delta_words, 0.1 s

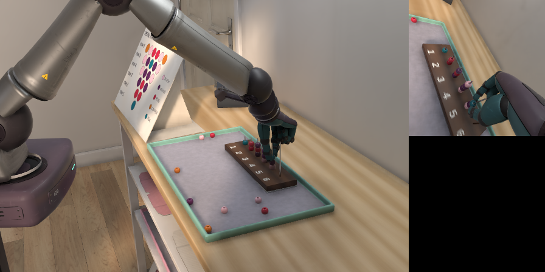R 137 528 1125, 0 100 -1, 55 1 84, 7, tips 16 32 125, 15 63 126, 7 45 62, -11 42 56, -22 42 50. Camera 598, -2 39 92, 100 5 0

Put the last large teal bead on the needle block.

R up 13 tipaway 0 open 5t500496500i499503500m500500502r500500501l501500501
